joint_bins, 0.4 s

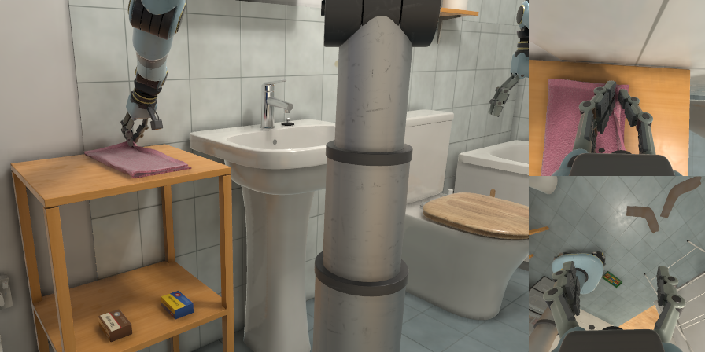R joints 23 23 80 21 -104 -4, 486 -406 937, 0 0 -100, 0 -100 0, 104. L joints 35 25 32 -2 -44 37, 564 611 839, 33 44 -83, 74 -67 -7, 4. Torso joints 594. Camera -648 70 1075, 96 12 -26, 13 -99 0

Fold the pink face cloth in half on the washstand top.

128 128 128 128 128 128 255 130 127 123 127 132 131 11 128
